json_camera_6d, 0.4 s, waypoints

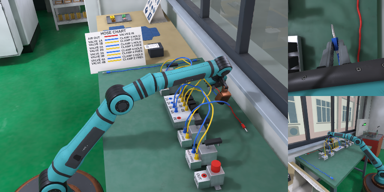R 388 -46 1688, -4 47 88, 94 -28 19, 13. Base. Camera 1001, -7 -83 -55
{"arm": {"position": [0.388, -0.046, 1.688], "rotation": [-0.333, -0.836, 0.437, 0.942, -0.277, 0.188], "gripper": 0.013}, "base": [0.000, 0.000, 0.000]}

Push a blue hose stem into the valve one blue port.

{"arm": {"position": [0.400, -0.156, 1.579], "rotation": [-0.546, -0.699, 0.462, 0.812, -0.577, 0.086], "gripper": 0.000}, "base": [0.000, 0.000, 0.000]}
